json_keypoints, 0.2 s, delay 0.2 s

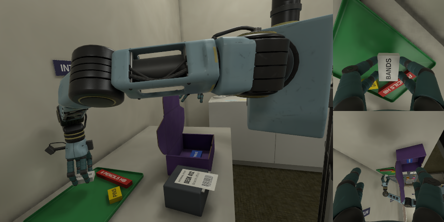R 533 -289 237, 0 71 -70, -100 0 0, 112, tips 19 -66 131, 19 66 131, -19 66 131, -19 -66 131. L 579 365 69, 1 0 -100, 82 -58 0, 39, tips 19 28 131, 19 -28 131, -19 -28 131, -19 28 131. Base. Camera -1 562 382, 64 -74 -20, -77 -64 -9
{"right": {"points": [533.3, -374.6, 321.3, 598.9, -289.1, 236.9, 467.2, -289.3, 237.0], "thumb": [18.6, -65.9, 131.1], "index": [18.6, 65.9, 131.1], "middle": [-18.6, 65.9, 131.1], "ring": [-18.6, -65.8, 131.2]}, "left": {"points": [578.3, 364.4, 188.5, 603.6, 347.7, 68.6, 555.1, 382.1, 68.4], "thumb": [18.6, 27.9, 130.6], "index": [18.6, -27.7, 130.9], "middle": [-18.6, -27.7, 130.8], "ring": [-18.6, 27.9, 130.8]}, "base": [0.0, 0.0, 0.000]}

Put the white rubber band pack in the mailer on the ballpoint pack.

{"right": {"points": [533.4, -374.3, 321.3, 599.0, -288.9, 236.9, 467.3, -289.1, 237.0], "thumb": [18.6, -65.8, 131.2], "index": [18.6, 65.7, 131.2], "middle": [-18.6, 65.7, 131.2], "ring": [-18.6, -65.7, 131.2]}, "left": {"points": [579.0, 364.3, 210.9, 597.8, 351.7, 90.9, 561.3, 377.6, 90.8], "thumb": [18.6, 19.0, 128.8], "index": [18.6, -12.7, 127.1], "middle": [-18.6, -12.7, 127.0], "ring": [-18.6, 12.8, 127.0]}, "base": [-0.3, -0.1, 0.000]}
